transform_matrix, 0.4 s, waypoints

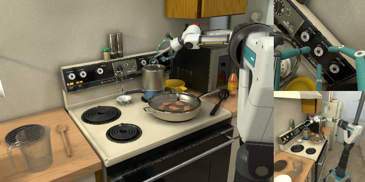R 403 -863 261, 72 -45 -53, -46 -88 12, 54, tips 0 -33 199, 29 17 200, -29 16 200. Base. Camera 201 616 601, 22 -90 -37, -97 -22 -4
matrix: 0.518 -0.457 0.723 0.403 -0.152 -0.881 -0.449 -0.863 0.842 0.123 -0.526 0.261; gripper: 0.054; thumb: 0.000 -0.033 0.199; index: 0.029 0.017 0.200; middle: -0.029 0.016 0.200
base: 0.000 0.000 0.000

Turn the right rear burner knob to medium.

matrix: 0.444 -0.492 0.748 0.442 -0.096 -0.857 -0.507 -0.895 0.891 0.153 -0.428 0.217; thumb: 0.000 -0.032 0.199; index: 0.028 0.016 0.200; middle: -0.028 0.016 0.200
